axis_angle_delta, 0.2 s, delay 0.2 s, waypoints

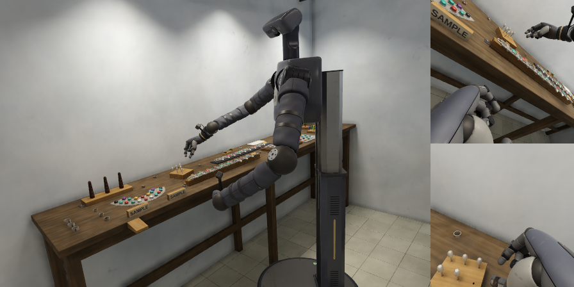R 629 -250 103, 33 32 -89, 83 -54 12, 9, tips 15 30 125, 15 63 126, 6 44 74, -10 40 66, -21 39 60. L 357 121 12, -53 -81 -24, -85 49 22, 28, tips 16 -17 107, 17 -77 108, 6 -44 74, -10 -40 66, -21 -39 60. Base. Camera 229 1330 521, 14 -97 -22, -99 -13 -9

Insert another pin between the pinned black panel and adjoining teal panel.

right position: 3.3 0.5 -1.4; rotation: 0.81 0.45 -0.38 8.1; gripper: 0.9; thumb: 0.0 0.1 0.0; index: 0.0 0.1 0.0; middle: 0.0 0.0 0.0; ring: 0.0 0.0 0.0; little: 0.0 0.0 0.0
left position: -0.1 0.1 0.1; gripper: 2.9; thumb: 0.0 0.0 0.0; index: 0.0 0.0 0.0; middle: 0.0 0.0 0.0; little: 0.0 0.0 0.0
base: 0.0 0.0 -0.1
